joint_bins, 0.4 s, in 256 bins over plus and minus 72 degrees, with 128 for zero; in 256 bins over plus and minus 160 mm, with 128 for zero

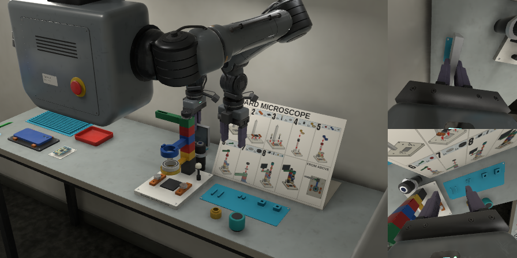R joints 100 27 -128 103 -56 1 -7, 452 -166 177, 0 -1 -100, -16 -99 1, 62. L joints 79 -4 -128 33 -58 23 -132, 614 95 99, 0 0 -100, -100 0 0, 15. Torso joints 511. Base. Camera -789 -844 914, 74 50 -44, 55 -83 -2

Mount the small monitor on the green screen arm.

128 128 128 128 128 128 128 168 142 146 142 166 120 113 138 20 128 128 128 128
